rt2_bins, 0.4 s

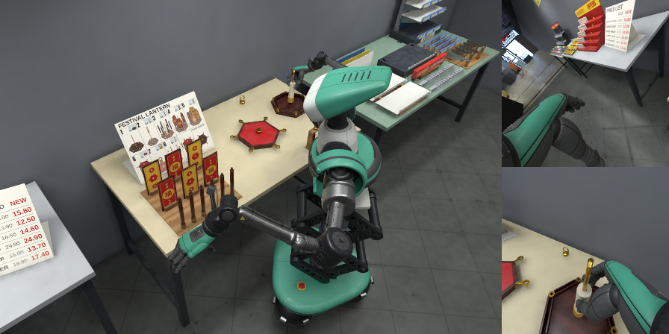R 208 -730 137, 29 39 -88, 83 -56 2, 21, tips 15 28 124, 24 64 125, 6 65 124, -10 43 56, -22 42 51. L 494 553 331, 1 0 -100, -89 -45 -1, 96, tips 15 12 123, 21 -106 124, 4 -106 125, -13 -107 122, -28 -104 102. Base. Camera 289 1180 1323, 5 -72 -69, -100 -10 3

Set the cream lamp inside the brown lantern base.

0 128 128 107 128 128 128 240 128 128 128 128 128 128 128 128 128 128 128 128 128 128 128 128 128 128 128 128 128 0 128 128 128 128 128 128 128 128 128 128 128 128 128 128 128 128 128 128
